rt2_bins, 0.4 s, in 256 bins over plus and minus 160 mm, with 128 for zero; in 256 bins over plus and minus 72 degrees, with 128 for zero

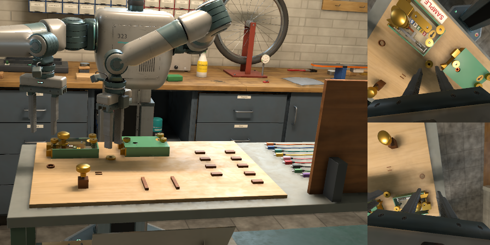R 512 -337 998, 0 0 -100, -32 -95 0, 52. L 513 -123 954, 0 0 -100, -76 64 0, 43. Base. Camera 2021 -291 1481, -93 24 -28, 23 97 7

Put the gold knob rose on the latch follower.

0 128 128 128 128 128 128 152 127 127 124 129 128 128 169 128 128 128
